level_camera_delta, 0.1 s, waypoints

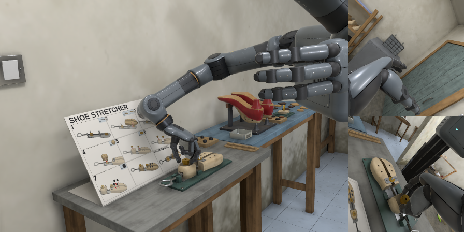R 14 392 1070, 0 100 0, 99 0 -12, 28, tips 16 25 123, 26 70 124, 6 70 125, -13 40 66. L 144 36 474, -89 5 45, 45 -1 89, 96, tips 17 13 122, 29 -106 123, 6 -107 125, -18 -107 121. Base. Camera 465, -1 22 98, 100 6 0

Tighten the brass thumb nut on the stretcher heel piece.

R499500500500500500499t500500500i500500500m500500500r500500500 L500500500m500500500 B500500500
